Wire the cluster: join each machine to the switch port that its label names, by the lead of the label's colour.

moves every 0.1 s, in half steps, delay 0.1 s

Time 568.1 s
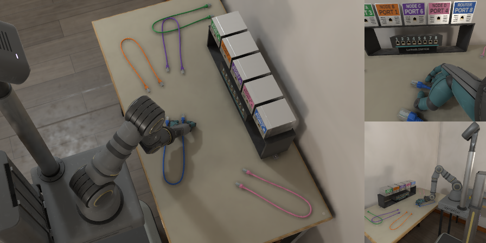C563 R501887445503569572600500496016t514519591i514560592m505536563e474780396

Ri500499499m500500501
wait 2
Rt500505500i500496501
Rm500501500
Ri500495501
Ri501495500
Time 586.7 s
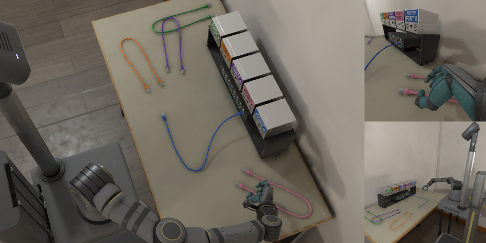C563 R561877376455579543569500572011t514523590i515556592m505536562e490823324

hold
hold
R501500502
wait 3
R489512509505500506500
R480524517511500512500
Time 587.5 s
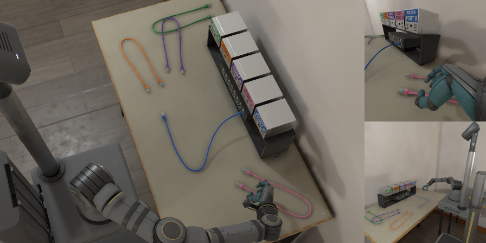C563 R560877377455578543569500572011t514523590i515556592m505536562e490823324

R470540524515502517500
R470548524513502515500
R475546520509502511500
R483538515
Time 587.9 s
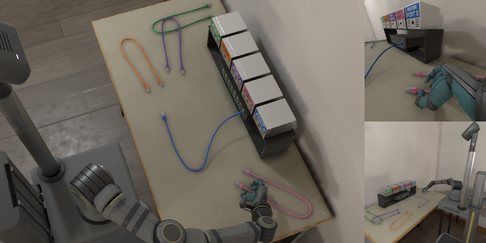C563 R555885381449570549570500572011t514523590i515556592m505536562e490829324

R491522508
hold
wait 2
Rt500505500i500495500
hold
